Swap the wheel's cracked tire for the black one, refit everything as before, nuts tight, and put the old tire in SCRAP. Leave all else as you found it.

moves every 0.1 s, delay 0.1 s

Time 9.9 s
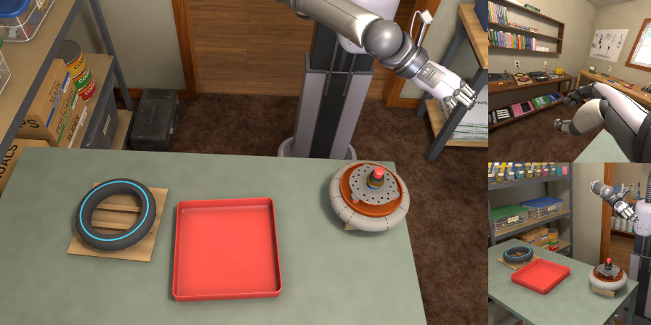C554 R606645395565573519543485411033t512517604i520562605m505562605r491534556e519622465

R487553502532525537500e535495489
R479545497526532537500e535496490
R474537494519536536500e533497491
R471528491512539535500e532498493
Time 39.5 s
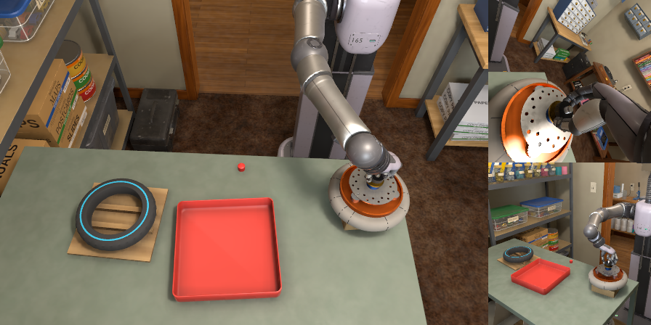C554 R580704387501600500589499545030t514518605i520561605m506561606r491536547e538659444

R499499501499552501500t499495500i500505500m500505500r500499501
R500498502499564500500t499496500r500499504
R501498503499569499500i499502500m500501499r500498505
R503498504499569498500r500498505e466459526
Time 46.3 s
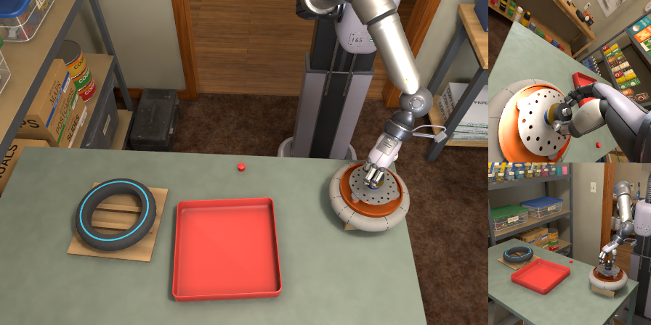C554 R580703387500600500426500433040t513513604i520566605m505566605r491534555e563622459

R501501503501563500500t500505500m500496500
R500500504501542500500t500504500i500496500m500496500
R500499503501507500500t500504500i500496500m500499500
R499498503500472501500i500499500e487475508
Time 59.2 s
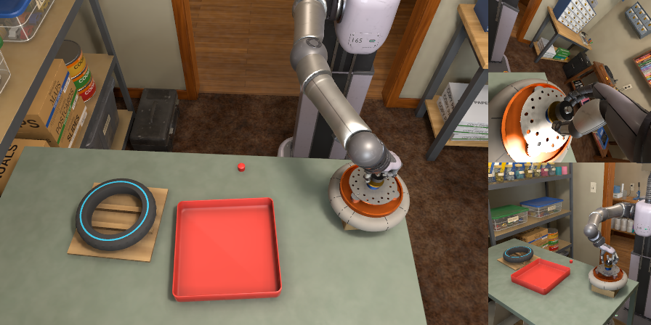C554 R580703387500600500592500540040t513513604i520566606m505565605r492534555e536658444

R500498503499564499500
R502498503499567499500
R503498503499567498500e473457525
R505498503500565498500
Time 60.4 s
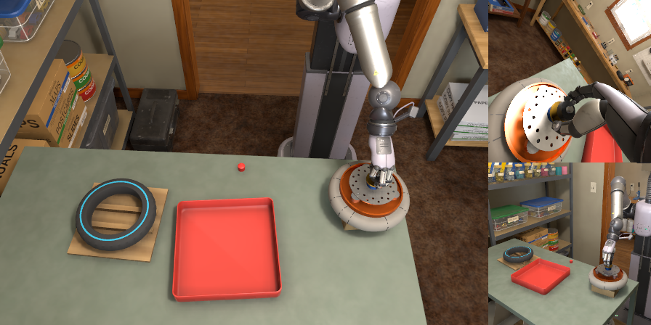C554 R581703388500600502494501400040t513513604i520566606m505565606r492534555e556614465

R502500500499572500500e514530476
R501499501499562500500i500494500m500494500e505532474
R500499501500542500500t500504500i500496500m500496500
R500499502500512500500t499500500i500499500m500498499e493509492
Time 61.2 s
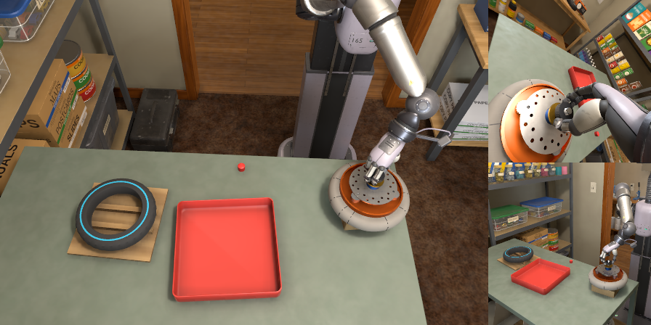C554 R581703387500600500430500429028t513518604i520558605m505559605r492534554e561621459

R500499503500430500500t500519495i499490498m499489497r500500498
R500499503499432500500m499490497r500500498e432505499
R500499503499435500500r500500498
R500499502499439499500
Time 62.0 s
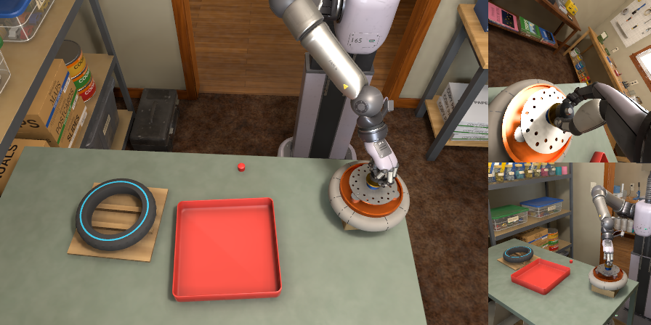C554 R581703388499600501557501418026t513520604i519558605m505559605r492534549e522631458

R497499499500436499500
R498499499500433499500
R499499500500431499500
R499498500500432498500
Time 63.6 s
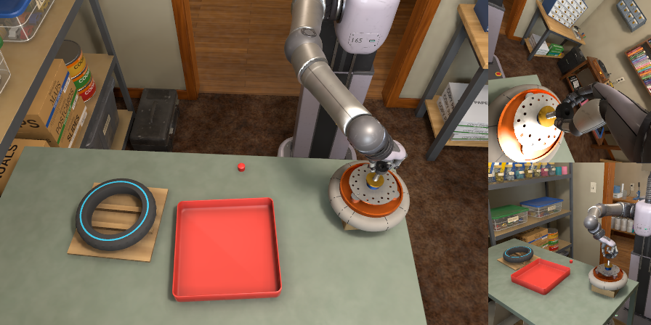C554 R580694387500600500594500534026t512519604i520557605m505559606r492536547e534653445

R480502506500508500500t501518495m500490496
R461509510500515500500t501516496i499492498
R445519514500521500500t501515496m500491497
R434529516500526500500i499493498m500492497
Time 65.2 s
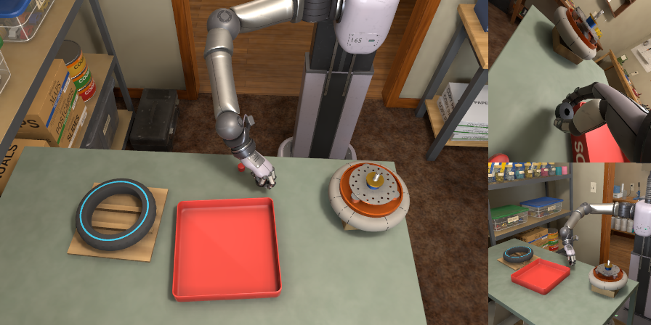C554 R508734403500600500579500438027t513519604i520557605m506558606r492536547e484665485

R488519503t501516496i499493498m500492497
R496512501t500506499i500497499m500497499
Rt500499500i500501500m500501500
Rt500498500i500502500m500502500
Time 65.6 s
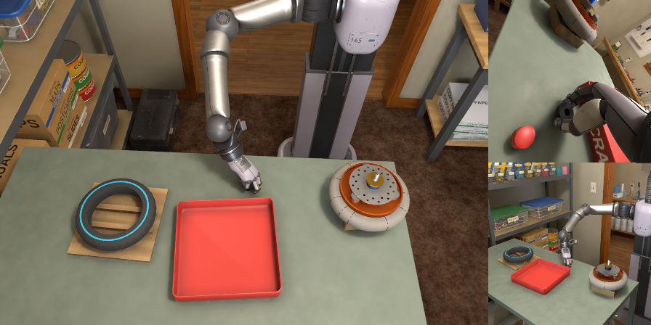C554 R502741404501600500572499430027t513518604i519558605m505559606r492536547e483668486

Rt500497500i500503500m500503500
Rt500496500i500504500m500504500
Rt500496500i500505500m500505500r500499503
Rt500498500i500504500r500498505
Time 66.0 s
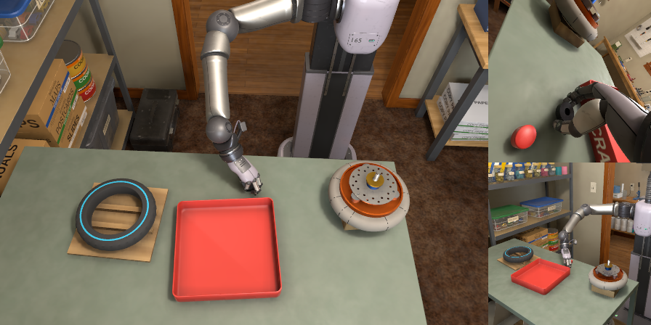C554 R502742404501600500572499430035t513514604i520562605m505562606r492536547e483668486

Rm501503499r500498506
hold
Rr500499503
Rr500500502
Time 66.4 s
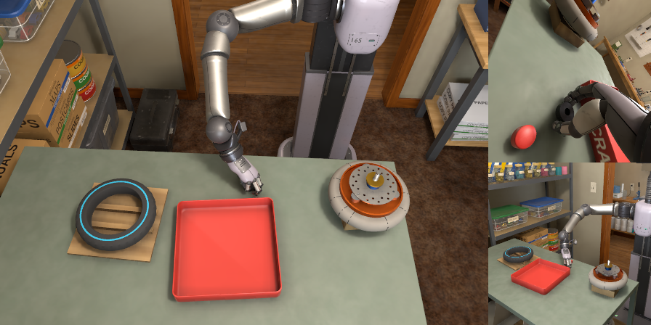C554 R502742404501600500572499430040t512513604i520565605m506566605r492534554e483668486

Rm500499500
Rr500500501
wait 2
R502489501500501500500t500493500i500508500m500507500
R505478500500502500500
R516469497500507500500
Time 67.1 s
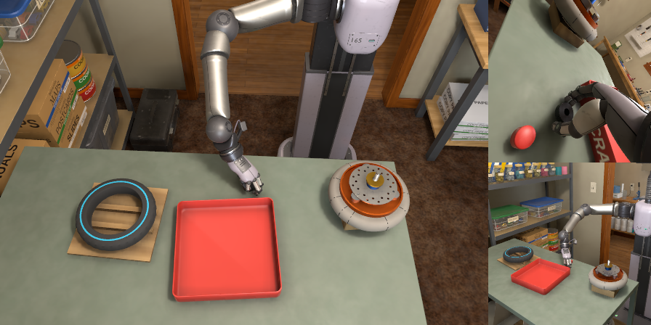C554 R502741404501600500571500430046t512510604i520569605m506569605r492534555e483668486

R530465494500513501500e496488508
R547462490500521501500
R561459488500526500500
R570456485499529500500
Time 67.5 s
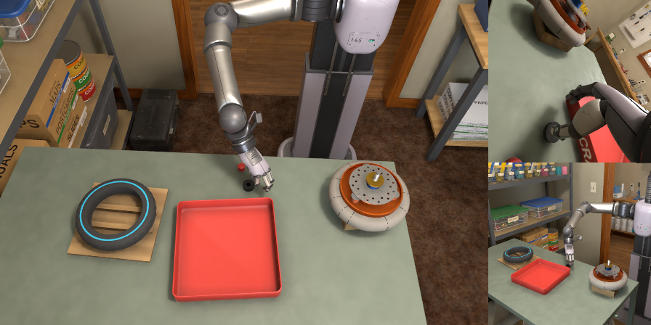C554 R511730402499600500560501420054t512506604i520573605m506572605r492534555e482664488

R574455484499531499500e513475475
R575455484499531499500
R575456484499532499500
R575456483499532499500
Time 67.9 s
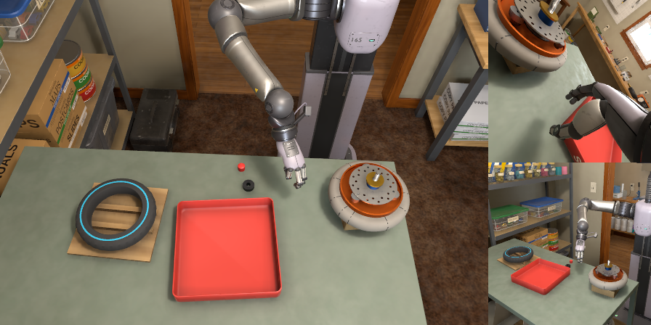C554 R534717398500600501532501405054t512506604i520573605m506572605r492534555e486656482

R576457483499532500500
R576457483499532500500e556469449
R576459484499532500500e565471451
R573462485499530499500e568475457
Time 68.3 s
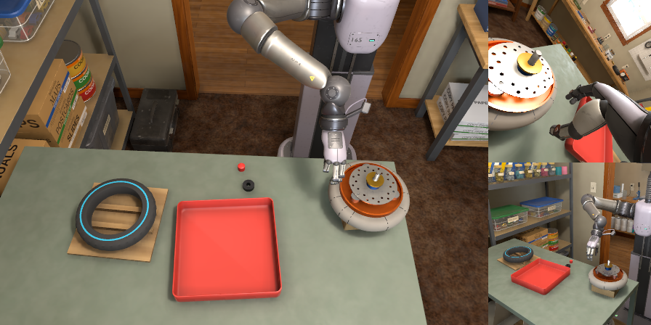C554 R557703392499600500498500400054t512506604i520573605m506572605r492534555e499645466

R567468487499527499500e568479465
R553478491499520499500e557487474
R538489494500514500500
R521498497500508500500
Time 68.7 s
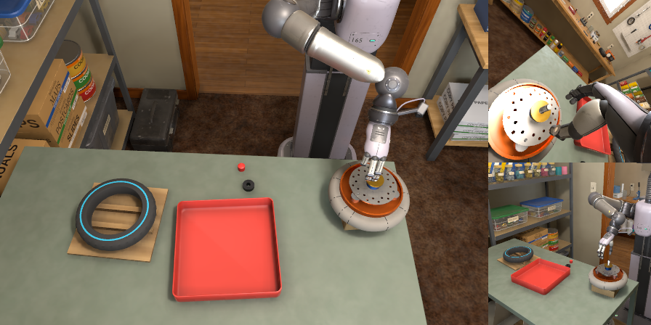C554 R577694388500600500471500404054t512506604i520573605m506572605r492534555e520638454

R510505499
R503506500
R502506501
R501503501
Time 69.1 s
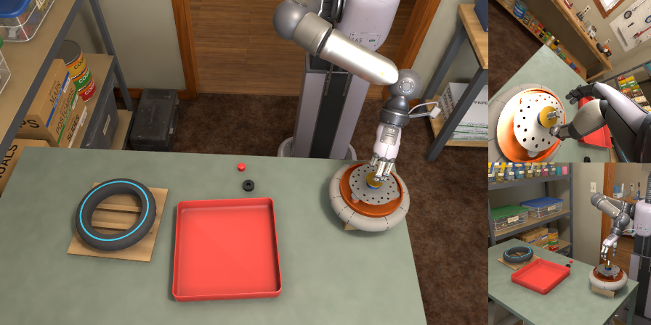C554 R581695387500600500466500406054t512506604i520573605m506572605r492534555e526638452

hold
hold
hold
R500511502
R501523502
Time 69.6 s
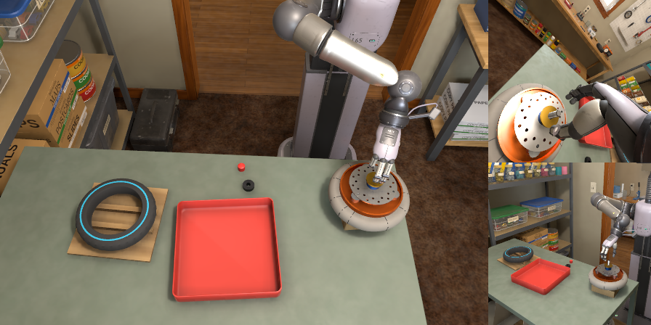C554 R581696387500600500466500406054t512506604i520573605m506572605r492534555e526638452

R501533502e500515494
R501533501
R500525501
hold
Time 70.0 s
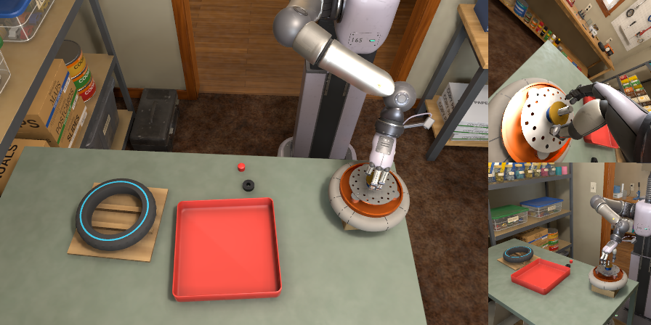C554 R581705387500600500466500406054t512506604i520573605m506572605r492534555e526642450

R501505501
Rt500505500i500496500m500496500
Rt500506500i500489500m500490500
Rm500495500
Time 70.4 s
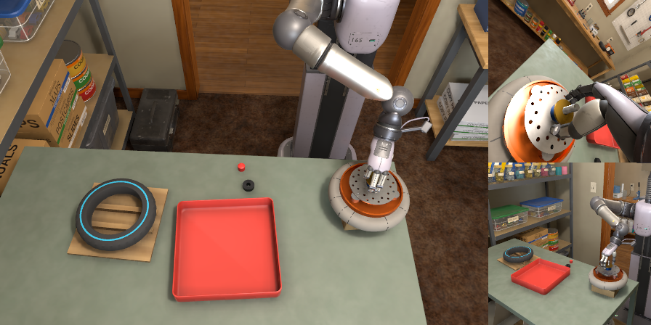C554 R581708388500600500466500406049t512508604i520570605m506570605r492534555e527643450

Rt500505500i500495500m500496500
Rt500504500i500501500m500501500
R501499502t500499500i500499500
Rt500504500i500496500m500498500
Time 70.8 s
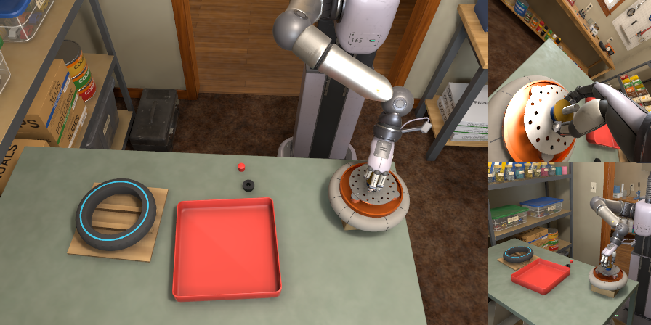C554 R581708387500600500466500406041t512513604i520566605m506566605r492534555e527644450

Rt501510499i499493499m499494499r500500498
Rt501514498i499491499m499493499
Rr500500497
Rt501514498i499490499m500493499
Rr500500498
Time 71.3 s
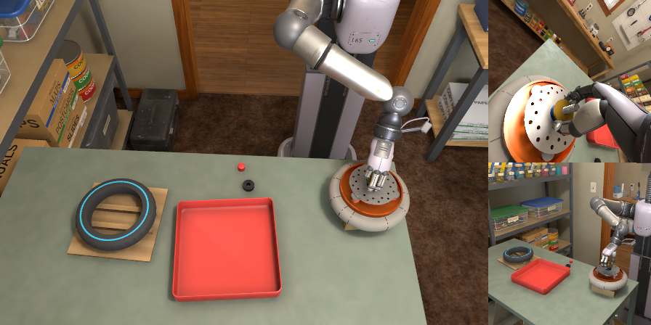C554 R581708387500600500466500406037t512514604i520564606m505564605r492534553e527644450

Rr500500498
Rt501509499i500493499m500496499r500500498
Rr500500498
R501497502r500500498
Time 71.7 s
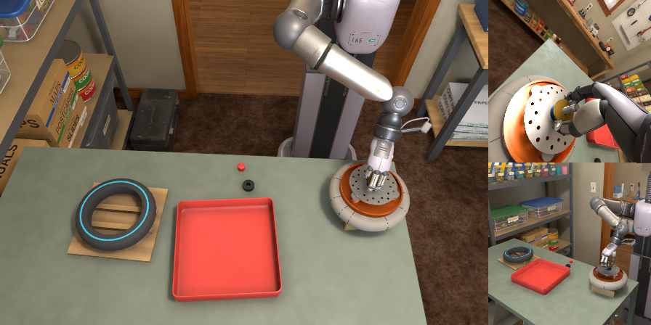C554 R581708387500600500466500406037t512514605i520563606m505564605r492534550e527644450

R501486502r500501498
R501473502
R501464502t500512498m500495499r500501499
R499463502500502500500r500501499e497487506
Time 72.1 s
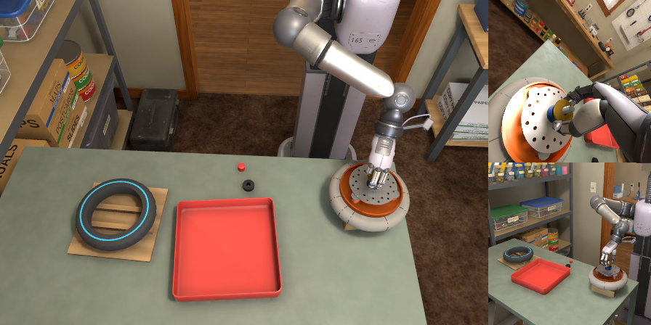C554 R581704387500600500466500406037t512514605i521563606m505564605r492535548e526642450

R491473504500507500500
R479486506500513500500t501512498i498492498r500501499
R462501509500523500500t501510499i498493499
R447514512500533500500i499494499
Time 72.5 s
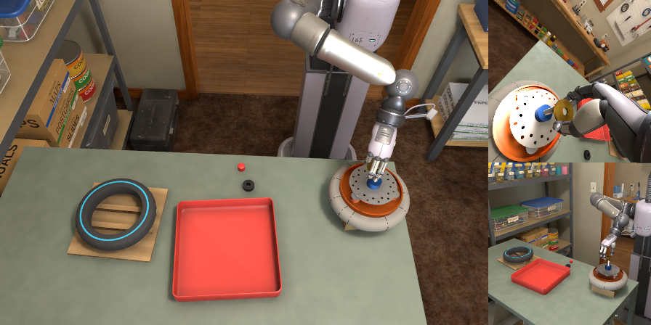C554 R577696388500600500458500409031t512518604i520560605m505562605r492536547e525638452

R435523515500541500500i500495500m500496500e478508507
R429529516500545500500t500494501i501504501m500502501r500498509e476513507
R427533517500547501500e476517506
R437529515500541501500e480514506
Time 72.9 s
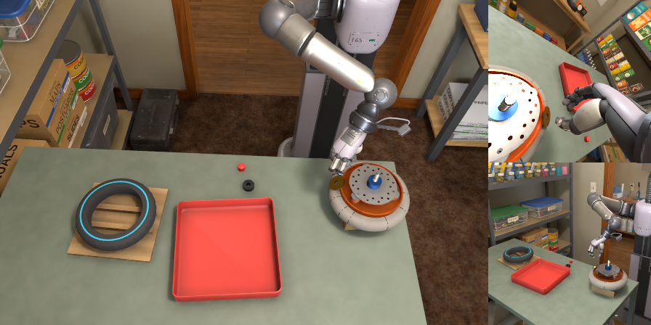C554 R557703392501600500424501435025t513521604i520558605m505559605r492534551e518640455

R459519510500527501500i500502500r500500502e488510503
hold
hold
hold
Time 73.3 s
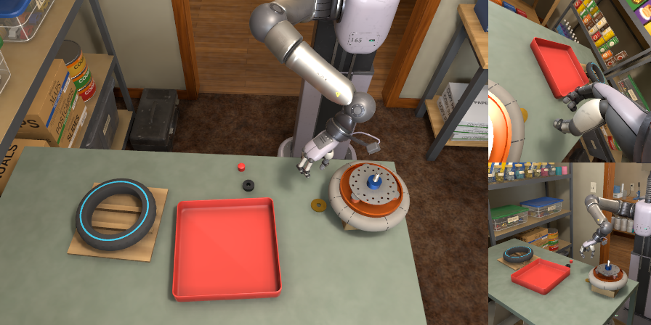C554 R543709395501600500408500460031t512517605i520561606m505561605r492534556e513643456

hold
hold
R502508498499488500500t500495500i500505500m500505500
R502518495499475499500t500489500i500511500m500511500
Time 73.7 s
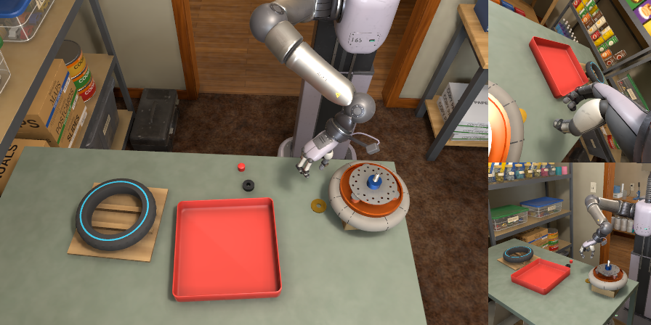C554 R543709395500600500408500460032t512517605i520562606m505561605r492534556e513643456

R503530492499459499500
R503537490499448499500e473517514
R504542489498441499500e471521516
R504543490498440498500e472524516
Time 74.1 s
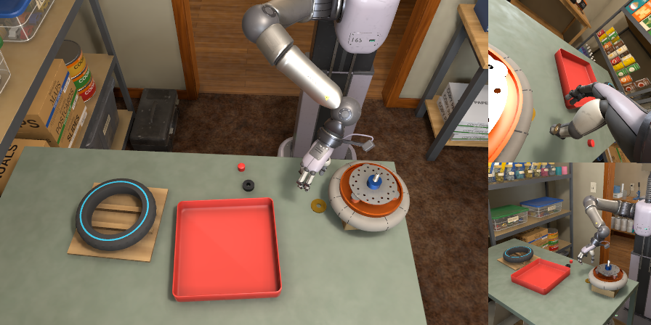C554 R544719392502600499433501426052t512507605i520572606m505572605r492534556e508646458

R503537492498448498500e478520514
R503529494499458498500e485515510
R502520496499471499500e491511506
R501513498499481499500
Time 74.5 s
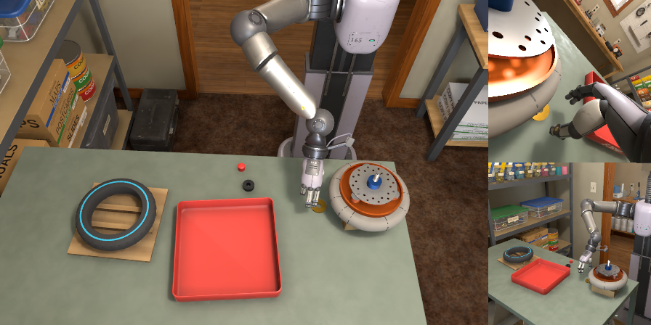C554 R545730390504600500482501402053t512506605i520572606m505572605r492534556e501652462

R501507499499489500500
R501504500500494500500
R501501500500497500500
hold
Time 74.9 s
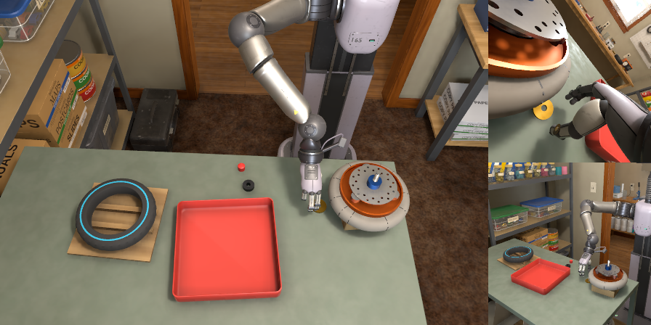C554 R545733389504600500496500400053t512506605i520572606m505572605r492534556e500654463

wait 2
R501499501
hold
R505503501
R511509500
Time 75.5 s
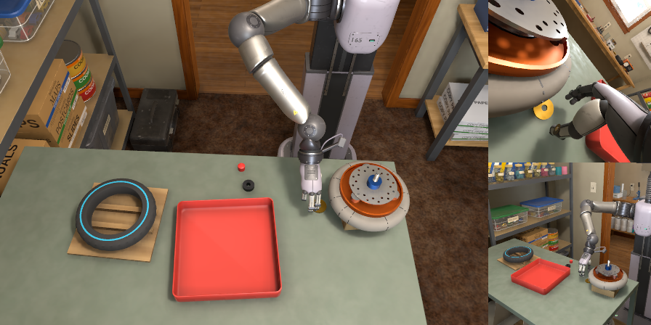C554 R545733389504600500496500400053t512506605i520572606m505572605r492534556e500654463

R515515500
R517518499
R515518500
R511516500
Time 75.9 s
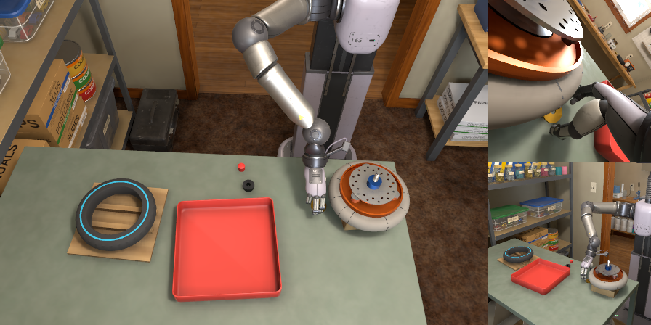C554 R549738389504600500496500400053t512506605i520572606m505572605r492534556e502656461

R506512501
hold
hold
hold
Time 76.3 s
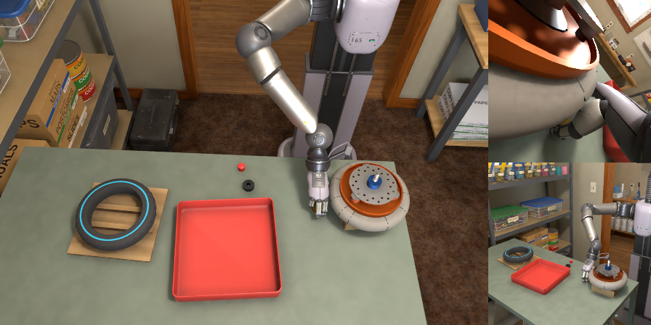C554 R551742389504600500496500400053t512506605i520572606m505572605r492534556e504659459

Rt500509500i500492500m500492500
Rt500513500i500489500m500488500
Rt500512500i500489500m500488500
Rt500503500i500499500m500499500
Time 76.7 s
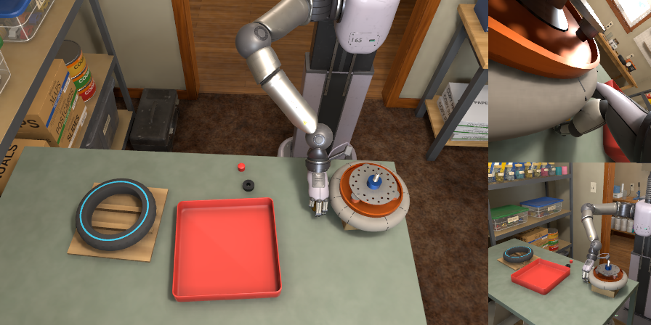C554 R551742389504600500496500400036t512515605i520564606m505564605r492534556e504659459

Rt501505499i500499499m500499499r500500498
Rm500500499
Rt500507498i500496499m500496499r500500497
R501500500t500507499i500496500m500495499
Rt500506499i500496500m500495499r500500498
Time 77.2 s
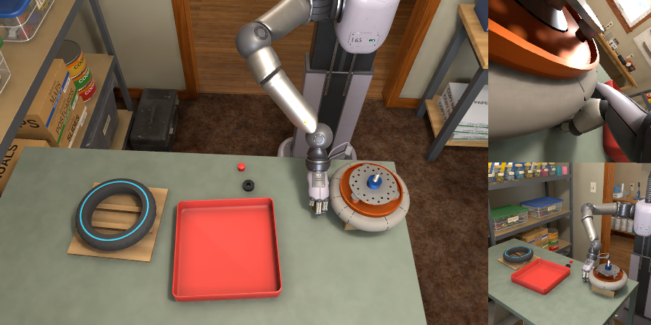C554 R551742389504600500496500400029t513520604i520561605m505562605r492534553e504659459

Rt501508499i499497500m500495499r500500498
Rt501509498i499497499m500494499r500500498
Rt501510498r500500498
Rt501511497i499496499m500493498r500501498
hold
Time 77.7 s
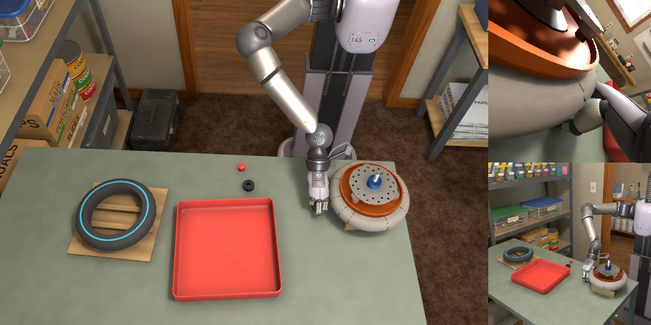C554 R551741389504600500496500400028t513520604i520559605m505562605r492534550e504659459

hold
R500497501t501512497r500501498
R497493501
R491488501500500501500
R485484501500500502500
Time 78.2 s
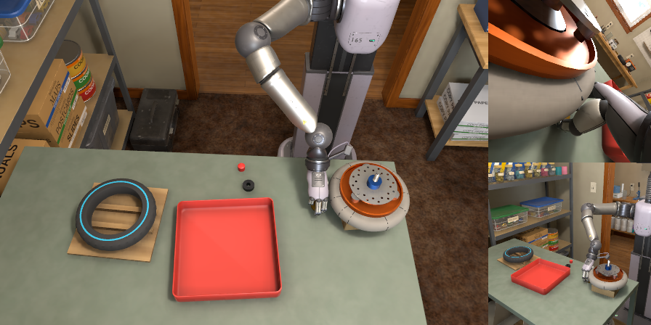C554 R550741389504600500496500400028t513520604i519559605m505562605r492536547e504658459

R480482502500500503500
R478482502500500503500
R482485502
R487489501500500502500
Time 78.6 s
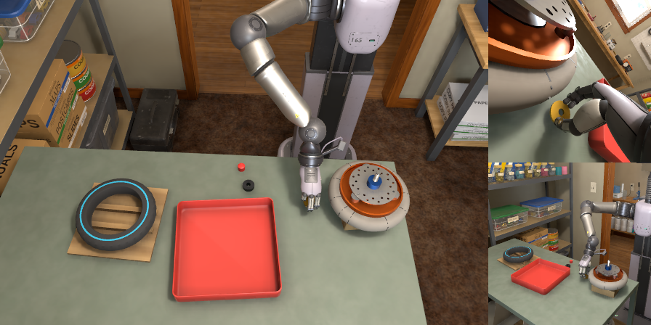C554 R544736389502600500496500400028t513520604i519559605m505562605r492536547e501655462

R492492501
R495495501
hold
hold
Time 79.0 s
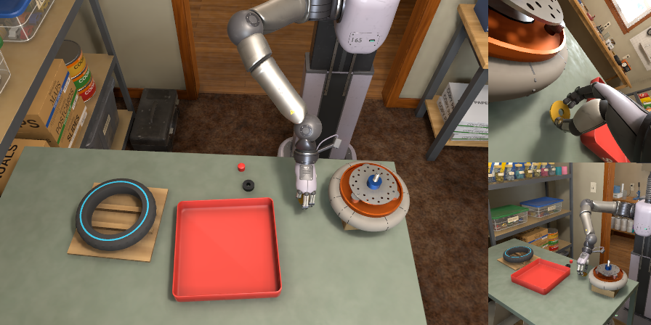C554 R541733389500600500496500400028t513520604i519559605m505562605r492536547e499653464

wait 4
R500499500
hold
hold
hold
R489493506500509500500
R474488511500520500500
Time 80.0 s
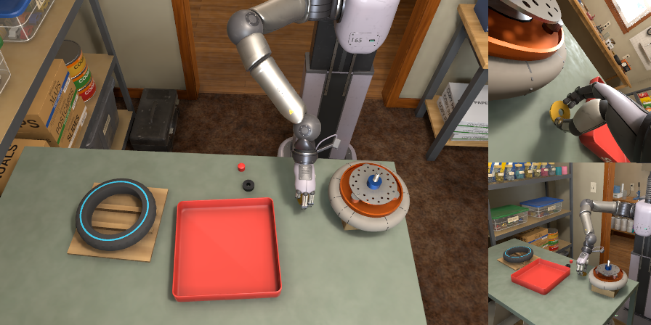C554 R540733389500600500496500400028t513520604i519559605m505562605r492536547e499653464

R454484519500535500500
R438485526500545501500e477501528
R428487530500552501500
R426490531500553501500
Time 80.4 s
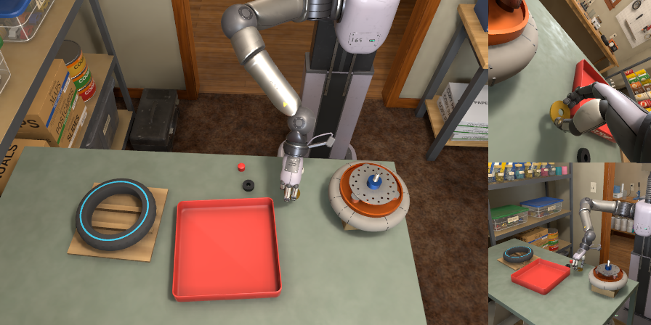C554 R528730393501600500467500406028t513520604i519559605m505562605r492536547e494652470

R436494527500546500500
R451498521500536500500
R468501514500524501500
R480502509500515501500
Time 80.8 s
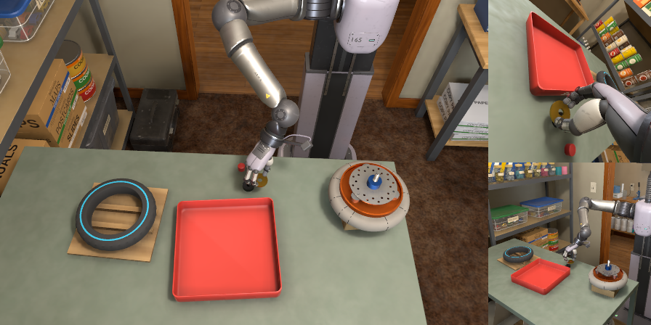C554 R507728402501600500425500434028t513520604i519559605m505562605r492536547e489653478

R489503505501509501500
R494502503
R498501502500503500500
hold
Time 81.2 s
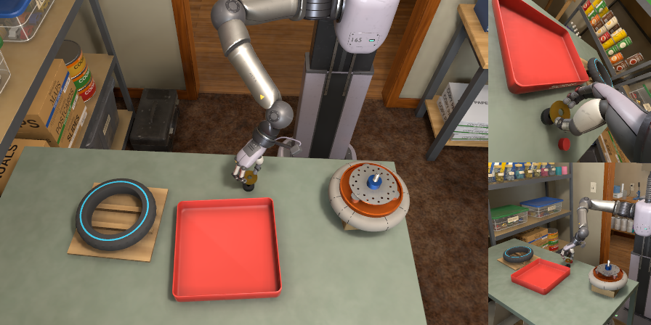C554 R502729404500600500416500445028t513520604i519559605m505562605r492536547e488654478

hold
hold
hold
R500509500
R499518500
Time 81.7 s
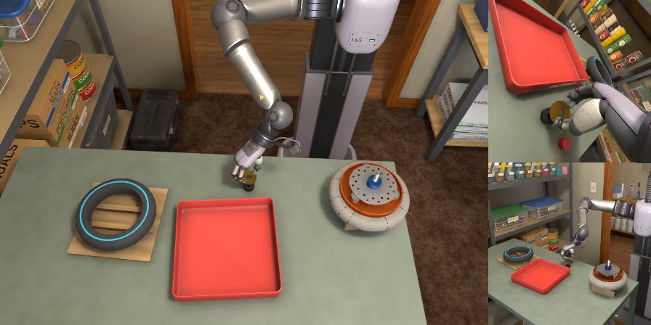C554 R501729404500600500416500446028t513520604i519559605m505562605r492536547e488654478

R499523501
R500522501
R501516501
R501512501t501511497
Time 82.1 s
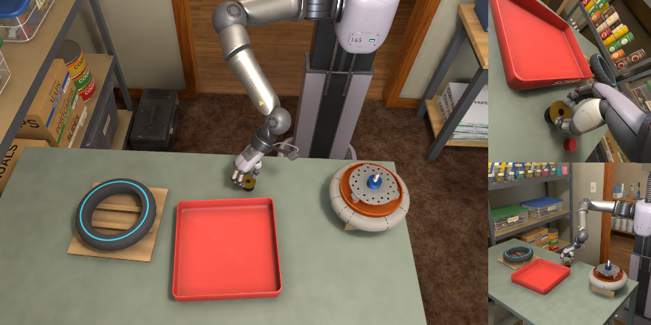C554 R501735404500600500416500446028t513520604i519559605m505562605r492536547e489656477

Rt501506499i500499500m500497499r500500501
Rt500496501i500506501m500504500r500499504
Rt500489500i501511500m500508500r500500506
Rt500487500i501512500m500509500r500499505
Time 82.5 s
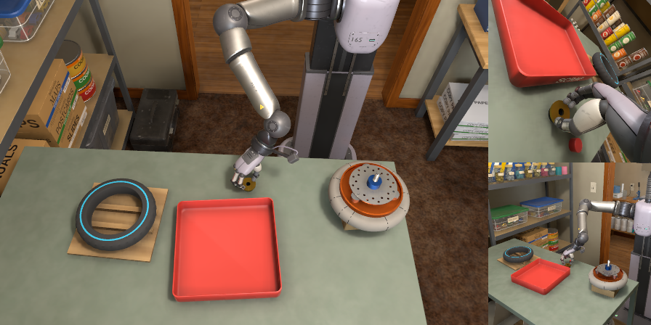C554 R501737404500600499416500446028t513520604i519560605m505562605r492535549e489656476

Rt500487500r500499504
R501499500i500502500r500499503
Rt500499500
hold
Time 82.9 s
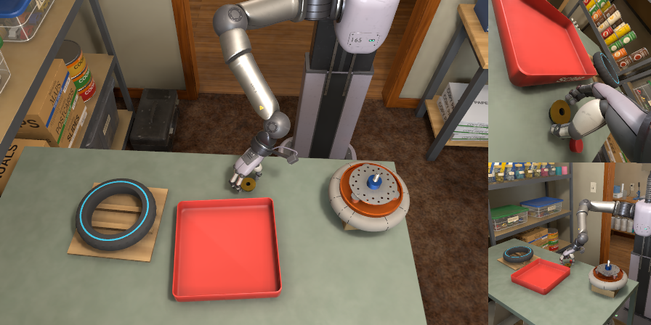C554 R501738404500600500416500446052t513506604i520571605m505571605r492534555e489657475

Rt500502500
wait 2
R502489500
R505479500500498500500
R516471498500492500500e497492507
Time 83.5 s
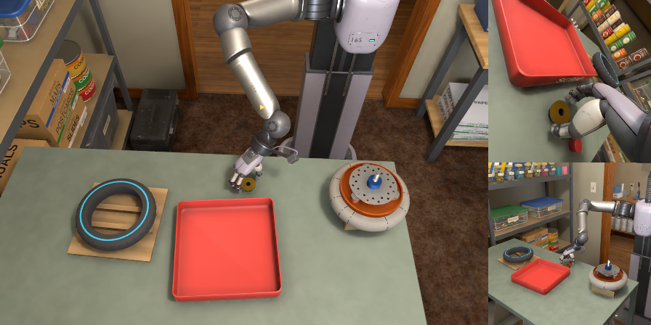C554 R501737404500600500416500446051t513507604i520571605m505571605r492534555e489656476

R529468495500486500500t500503500i500497500m500497500e499491504
R547465491500478501500t500505500m500498500e504488497
R561461487500472501500t500503500m500497500e509484491
R570459485500468501500t500505500i500497500e513481487
